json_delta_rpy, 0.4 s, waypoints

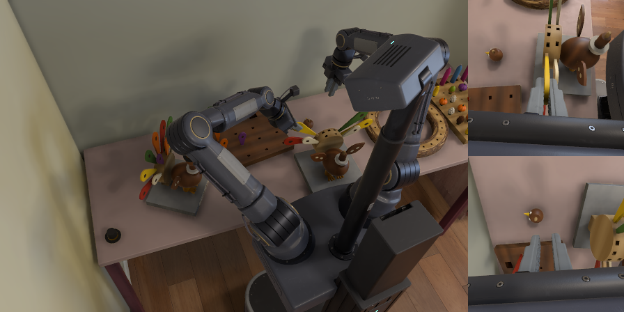R 481 -257 212, 1 14 -99, -100 1 -1, 16. L 373 -57 225, -9 -63 -77, -99 15 0, 6. Base. Camera -413 538 1318, 55 -25 -79, -42 -91 0

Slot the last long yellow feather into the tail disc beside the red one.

{"right": {"position": {"x": -0.1, "y": 0.0, "z": 0.1}}, "left": {"position": {"x": -1.3, "y": -9.1, "z": -0.7}, "rotation": {"roll": 0.8, "pitch": -0.5, "yaw": 0.0}, "grip": 0.00}, "base": {"forward": -0.1, "left": 0.0, "turn_left": 0.0}}
